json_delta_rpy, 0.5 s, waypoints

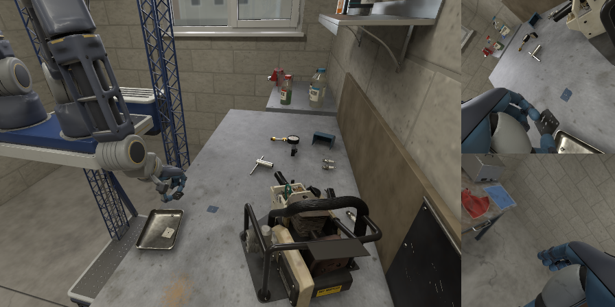R 538 106 555, 0 0 -100, 100 0 0, 81, tips 13 -10 103, 18 89 104, 3 90 105, -11 90 102. L 324 481 134, 0 0 -100, 96 -26 0, 15, tips 14 -20 91, 14 -58 92, 5 -37 56, -8 -35 49. Camera 772 761 566, -83 -22 -51, -25 97 -2

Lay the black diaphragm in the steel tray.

{"right": {"position": {"x": 0.0, "y": 0.0, "z": -0.1}, "rotation": {"roll": 0.0, "pitch": -0.1, "yaw": 0.0}}, "left": {"position": {"x": 25.5, "y": -83.2, "z": -44.6}, "rotation": {"roll": -0.7, "pitch": -0.3, "yaw": 10.4}, "grip": 0.01, "thumb": {"thumb_x": 0.1, "thumb_y": -3.4, "thumb_z": -1.3}, "index": {"index_x": 0.4, "index_y": 4.9, "index_z": -1.7}, "middle": {"middle_x": 0.0, "middle_y": 0.0, "middle_z": 0.1}, "ring": {"ring_x": 0.0, "ring_y": 0.0, "ring_z": 0.1}}}
